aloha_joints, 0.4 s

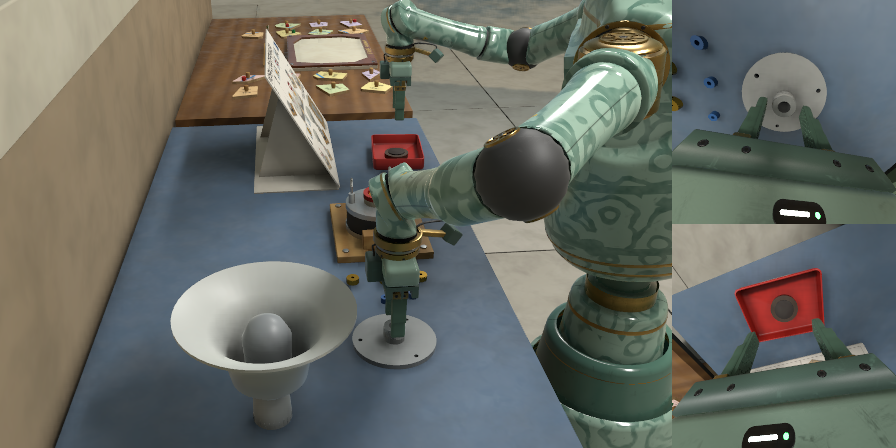R joints 57 41 -37 86 108 -136 55, 536 -340 126, 0 0 -100, -35 94 0, 75. L joints 94 80 -120 126 89 -75 98, 329 360 46, 0 0 -100, -43 90 -1, 46. Torso joints 311. Base. Camera 86 1215 688, 32 -82 -47, -93 -36 -1
[1.648, 1.392, -2.094, 2.204, 1.550, -1.306, 1.716, 0.42, 0.990, 0.722, -0.651, 1.493, 1.882, -2.375, 0.968, 0.68, 0.311, 0.000, 0.000, 0.000]

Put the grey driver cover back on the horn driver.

[1.659, 1.349, -2.180, 2.160, 1.484, -1.216, 1.710, 0.42, 0.991, 0.723, -0.652, 1.494, 1.883, -2.376, 0.970, 0.68, 0.311, 0.000, 0.000, 0.000]
